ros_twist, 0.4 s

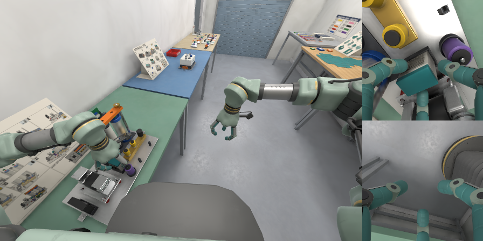R 487 -176 974, 0 0 -100, -89 45 0, 47, tips 0 -31 146, 28 16 146, -27 16 146. L 326 297 937, 2 1 -100, -28 -96 -1, 48, tips 0 32 146, 28 -16 147, -28 -16 147. Base. Camera 107 5 1442, 70 4 -72, 5 -100 0

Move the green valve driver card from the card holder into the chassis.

right_twist: {linear: {x: 0.000, y: 0.000, z: 0.000}, angular: {x: 0.00, y: 0.00, z: 0.00}}
right_gripper: {position: 0.047}
right_thumb: {thumb_x: 0.000, thumb_y: 0.000, thumb_z: 0.000}
right_index: {index_x: 0.000, index_y: 0.000, index_z: 0.000}
right_middle: {middle_x: 0.000, middle_y: 0.000, middle_z: 0.000}
left_twist: {linear: {x: -0.001, y: 0.002, z: 0.172}, angular: {x: 0.00, y: 0.00, z: -0.17}}
left_gripper: {position: 0.037}
left_thumb: {thumb_x: 0.000, thumb_y: -0.010, thumb_z: 0.003}
left_index: {index_x: -0.015, index_y: 0.008, index_z: 0.000}
left_middle: {middle_x: 0.009, middle_y: 0.007, middle_z: 0.000}
cmd_vel: {linear: {x: 0.000, y: 0.000}, angular: {z: 0.000}}
